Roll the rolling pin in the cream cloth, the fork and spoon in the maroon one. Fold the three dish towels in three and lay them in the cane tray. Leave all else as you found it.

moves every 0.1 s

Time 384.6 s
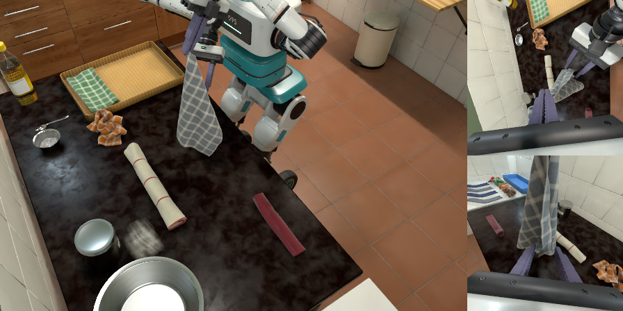C550 R469721503479564426404500527050e423673597 L466671494457587474574550545002e552653484

R500500500500500500460
hold
R500500500500500500467
hold
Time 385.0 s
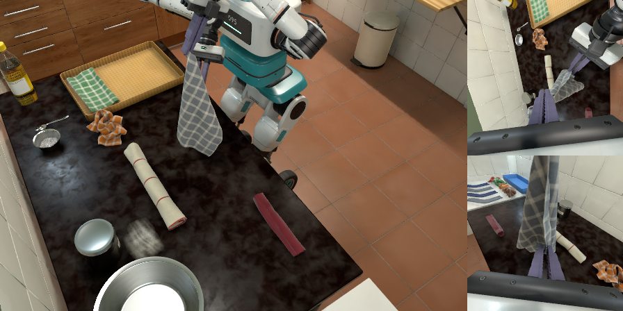C550 R469721503479564426404500527009e423673597 L466671494457587474574550545002e552653484

hold
hold
hold
hold
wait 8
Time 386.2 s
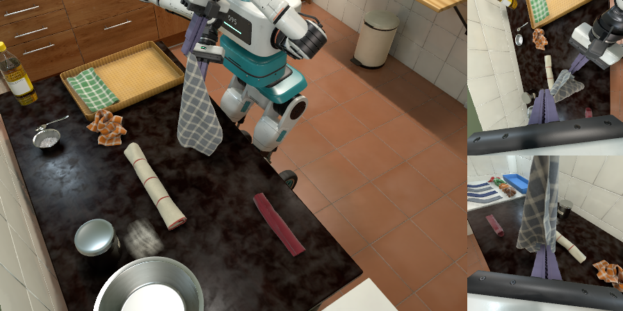C550 R469721503479564426404500527002e423673597 L466671494457587474574550545002e552653484

R490496509502497502500 L498499497503495501500
R480492518504494504500 L496498494507490501500
R477490521505493504500 L494498494508488501500
R478489519506493504500 L494499494508488502500
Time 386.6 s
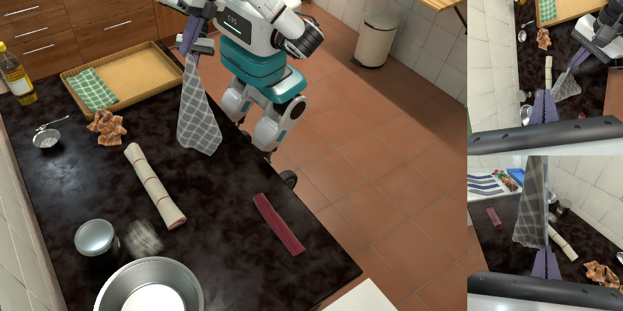C550 R461718510482567428402494519002e417672606 L464670492460588477566546560002e550652484

R478488518506492504500e489492531 L496500494508488502500
R478488519505492505500 L496501494508488502500
R478487519505493505500 L495502495508488501500
R478486518506493504500 L494503496508488501500
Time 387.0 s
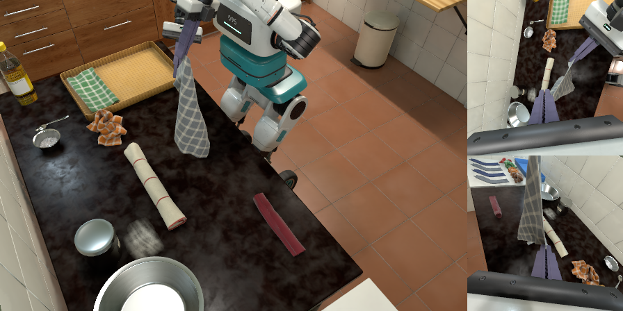C550 R452712518485572432401486506002e413670620 L462671490462590481552538576002e547653484

R477485517506493504500 L494504496507488502500
R477484517505493505500 L494505497507488502500
R478483516505493505500 L495505497508488501500
R479483515506492505500 L494506497508488501500
